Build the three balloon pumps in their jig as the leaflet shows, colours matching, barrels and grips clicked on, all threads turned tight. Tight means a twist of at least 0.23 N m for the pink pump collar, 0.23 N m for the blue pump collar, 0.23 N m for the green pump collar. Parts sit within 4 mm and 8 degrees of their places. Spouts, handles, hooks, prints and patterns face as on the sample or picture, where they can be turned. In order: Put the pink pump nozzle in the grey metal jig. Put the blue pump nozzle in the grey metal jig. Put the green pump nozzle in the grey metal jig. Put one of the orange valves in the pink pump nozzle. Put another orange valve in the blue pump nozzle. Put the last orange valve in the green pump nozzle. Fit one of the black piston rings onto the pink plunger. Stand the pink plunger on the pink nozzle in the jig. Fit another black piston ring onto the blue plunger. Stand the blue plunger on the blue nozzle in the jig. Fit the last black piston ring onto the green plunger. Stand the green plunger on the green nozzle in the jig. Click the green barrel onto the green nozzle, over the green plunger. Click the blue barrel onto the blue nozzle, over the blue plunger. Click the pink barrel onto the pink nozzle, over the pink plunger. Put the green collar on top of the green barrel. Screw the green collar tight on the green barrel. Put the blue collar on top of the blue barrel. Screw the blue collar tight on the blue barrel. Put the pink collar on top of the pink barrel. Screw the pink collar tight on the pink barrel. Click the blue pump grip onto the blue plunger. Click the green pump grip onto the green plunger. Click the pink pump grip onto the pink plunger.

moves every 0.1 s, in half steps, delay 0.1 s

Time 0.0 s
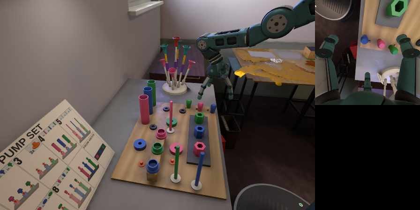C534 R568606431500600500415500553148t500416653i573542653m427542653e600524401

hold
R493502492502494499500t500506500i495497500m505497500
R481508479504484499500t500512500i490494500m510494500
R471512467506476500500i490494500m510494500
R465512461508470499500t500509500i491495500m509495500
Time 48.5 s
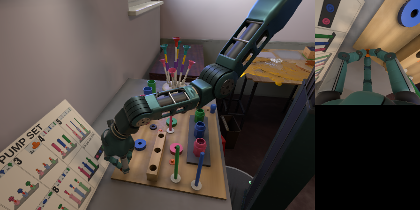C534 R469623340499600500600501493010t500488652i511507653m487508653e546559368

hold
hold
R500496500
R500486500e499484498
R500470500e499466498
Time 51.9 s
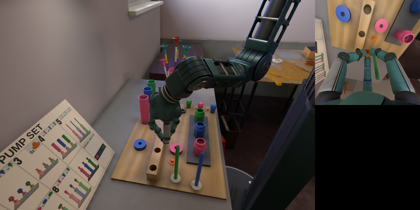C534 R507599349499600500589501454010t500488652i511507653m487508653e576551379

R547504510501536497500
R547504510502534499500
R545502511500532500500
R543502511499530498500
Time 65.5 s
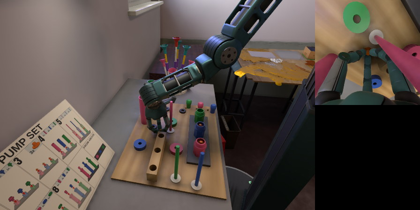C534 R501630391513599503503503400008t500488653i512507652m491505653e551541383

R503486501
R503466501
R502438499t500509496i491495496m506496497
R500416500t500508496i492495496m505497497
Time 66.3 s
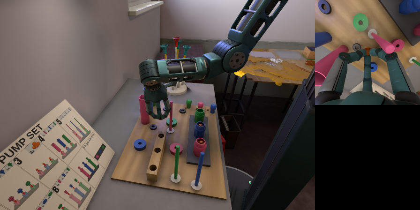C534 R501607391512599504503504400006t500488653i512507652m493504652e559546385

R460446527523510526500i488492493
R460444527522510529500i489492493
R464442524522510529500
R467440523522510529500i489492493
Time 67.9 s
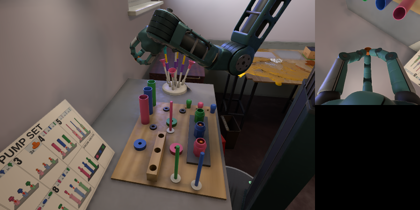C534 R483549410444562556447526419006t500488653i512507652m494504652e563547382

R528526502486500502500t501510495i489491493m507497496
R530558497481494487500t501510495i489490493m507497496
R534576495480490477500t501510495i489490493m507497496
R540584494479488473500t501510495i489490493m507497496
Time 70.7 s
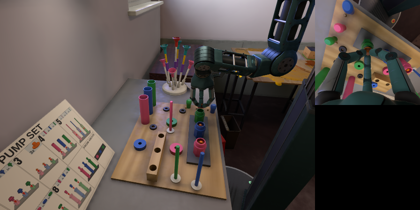C534 R548606405509600500480502402007t500488653i512507652m493504652e605553393

R497520499t501508496i492492495m504499499
R500516500t501508496i492492495m504499499
R500510500t501508496i491492494m504499498
R500504500t501508496i491492494m504499498
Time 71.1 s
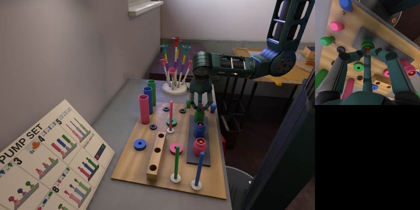C534 R547610405509600500480502402006t500488653i512507652m493504652e604554393

Rt501508496i491492494m503499498
Rt501507497i491492495m503499499
Rt501507497i492492495m503499499
Rt501505497i494494496m503499499
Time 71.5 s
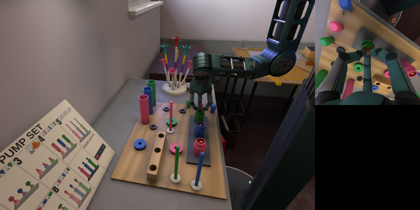C534 R547611405509600500480502402006t500488653i512507652m493504652e604554393

Rt500502499i498498499m501500499
R500498500t500499500i501500500m499500500
Rt500499500m499501500
R498496501t500498500i501501500m498501500
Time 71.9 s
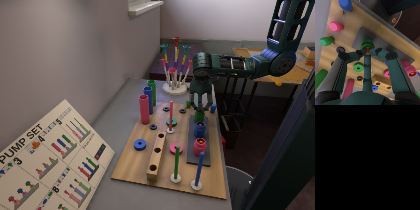C534 R547611405509600500480502402008t500487653i513508652m492504652e604554393

R497484503t500498500i502501500m497502500
R490468509500498500500t500494500i505503500m493504500
R466458525500494500500t500491499i508505500m489506500
R440458542499492503500i506504500
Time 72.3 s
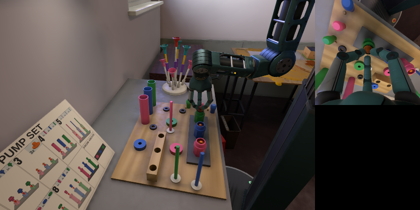C534 R545606406509600500481502402017t500482653i516509652m488507652e601554392

R418470547499490504500i503502500
R404484543501490504500t500499500i499500500
R395492527501490504500
R392496505499490504500i499500500
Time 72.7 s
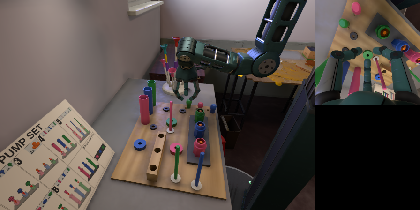C534 R529600414507600500487501401030t500476652i521512652m480511652e588554393

R397498478499490504500
R404500455501490504500
R417504436501490504500
R430510430499490504500
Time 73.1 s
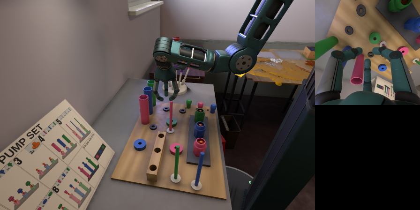C534 R505600409504600501496501400030t500477652i520512652m480511652e565549391

R449534438499492504500
R466562452499492504500
R482582470499492504500
R493584485499492504500
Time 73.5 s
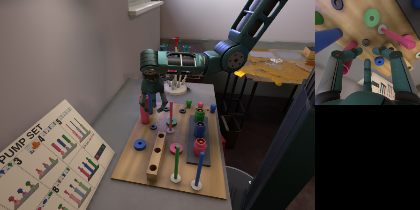C534 R495608397502600501502501400030t500477652i520512652m480511652e559546388

R498566494
R499540498499498503500
R500518500
R501506502
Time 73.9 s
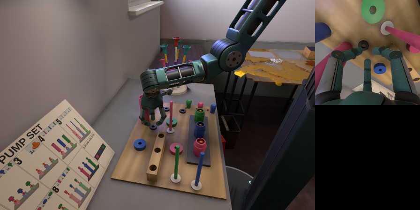C534 R494622395501600500506500400030t500477652i520512652m480511652e557545386

hold
hold
hold
R500500500t500505500i496498500m504498500
R500502500
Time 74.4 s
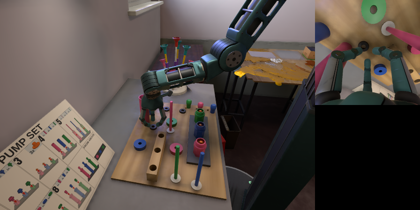C534 R494622395500600500506500400030t500477652i520512652m480511652e557545387

Rt500505500i496498500m504498500
Rt500505500i496498500m504498500
Rt500501500i499499500m501499500
R500502500t500504499i495497498m505497498
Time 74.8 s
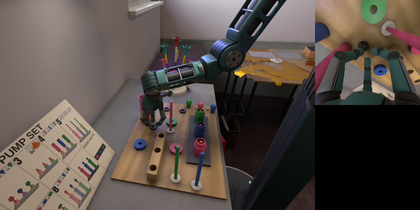C534 R494623395500600500506500400020t500483652i516509652m484509652e557545387

R500516500t500501500i498499500m502499500
R500528500t500502499i497498499m503498499
R499530498t500505498i494497497m505497497
R500524500t500501500i499500500m501500500
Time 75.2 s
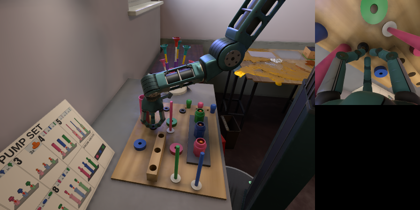C534 R494626395500600500506500400013t500485652i513507652m487507652e556544386

R500514500t500503499i497498499m503498499
R500506500t500504498i495497497m506497497
Rt500498502i502501502m498501502
Rt500496502i504502502
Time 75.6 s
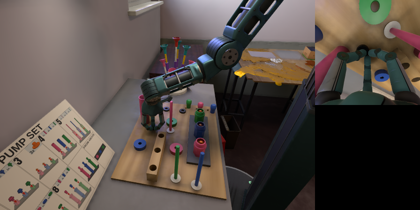C534 R494630395500600500506500400005t500489650i509505650m491505650e554543386

R505500494i505503503m495503503
R509502489t500496501i502501501m498501501
R512500486
R512498486
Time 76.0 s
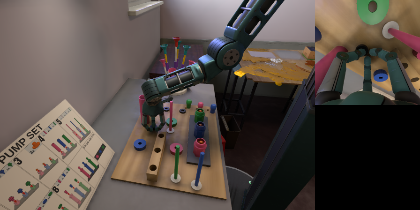C534 R495630394500600500506500400014t500485653i513508653m487508653e555544386

R508492491
R503486497t500501500
R500488500
Rt500502500
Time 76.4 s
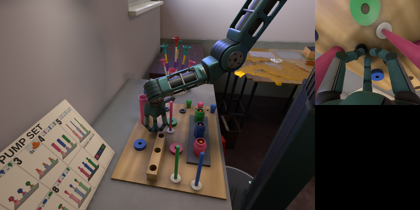C534 R497628392500600500506500400014t500483653i513507653m487507653e558545385

hold
hold
R500484500t500496500i504502500m496502500
R499466498
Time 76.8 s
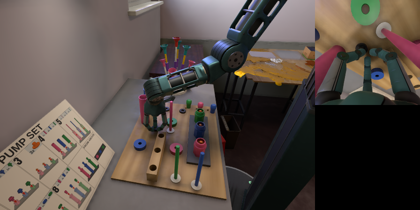C534 R496626392500600500506500400014t500485653i513508653m487508653e558546385

R501446491m497502500
R503434482500498500500
R504446472500492500500
R506468465500486500500
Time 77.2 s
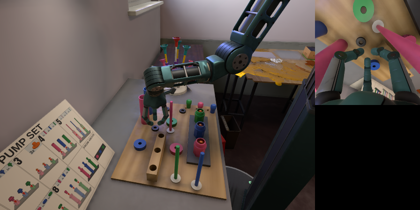C534 R497615389500600500507500400021t500481653i517510653m484509653e562547385

R504486467500476500500
R504498473500468500500
R506502479499464498500
R507500481500464500500
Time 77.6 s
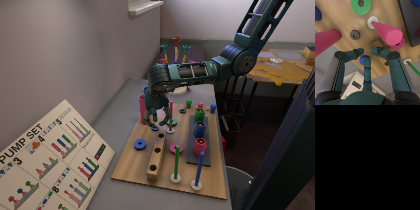C534 R498612382500600500529500404021t500481653i517510653m484509653e567549384

R509500481500464500500
R509500481500464500500
R510500480498464501500
R510500478498466501500
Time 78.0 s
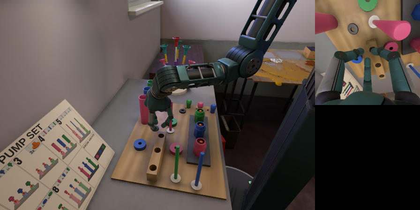C534 R500612378500600501551500414021t500481653i517510653m484509653e571550384

R511500482500464500500
R511500482500464500500
R514500483500464500500
R514500483500464500500
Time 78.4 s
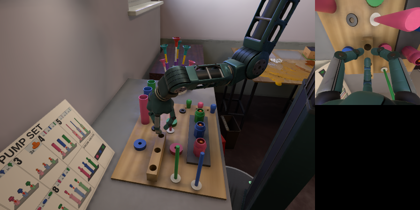C534 R503612374500600501575500434022t500481653i517510653m484509653e578552385

R516500484498464501500
R514500485498466501500
R516500484500466500500
R517500486500464500500
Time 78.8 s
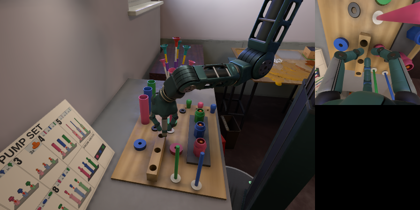C534 R506612371500600500588500453022t500481653i517510653m484509653e582553387

R517500486500464500500
R517500488500464500500
R520500490498464501500
R522502491498466501500
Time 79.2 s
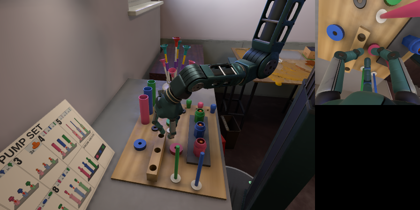C534 R510612368500600501598500479022t500481653i517510653m484509653e587554389

R527504487500474500500
R535508485500482500500
R544520486500490500500
R546532487
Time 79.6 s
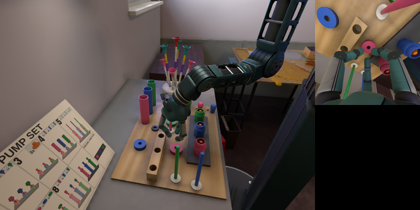C534 R516614365499600500600501497022t500481653i517510653m484509653e594554392

R533534492
R514528498
R500516500
R498506501
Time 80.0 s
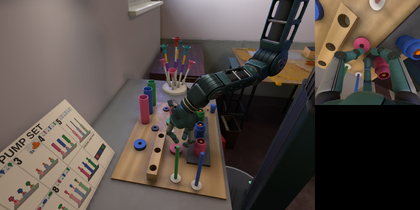C534 R522620364500600501600500497022t500481653i517510653m484509653e598554394

R497502499
hold
hold
hold
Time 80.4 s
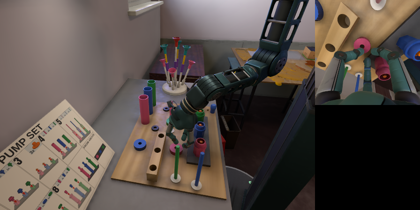C534 R522621364500600501600500497022t500481653i517510653m484509653e598554394

R500516500
R501532497
R501532497497500499500
R500524500
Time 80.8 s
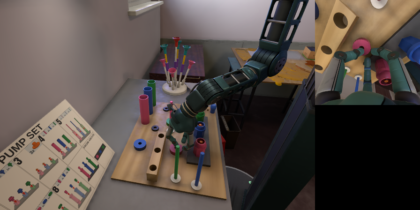C534 R522626364500600500600500497022t500481653i517510653m484509653e597554393

R500514500500500500500
R502506499
hold
R500502500
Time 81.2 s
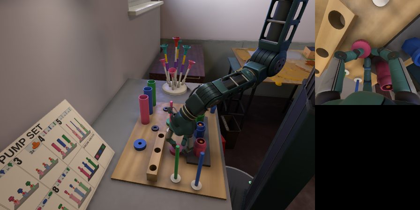C534 R522627363500600500600500497021t500481653i517510653m484509653e596554393

R498502494
R500500485
R498500473t500499500
R496500461
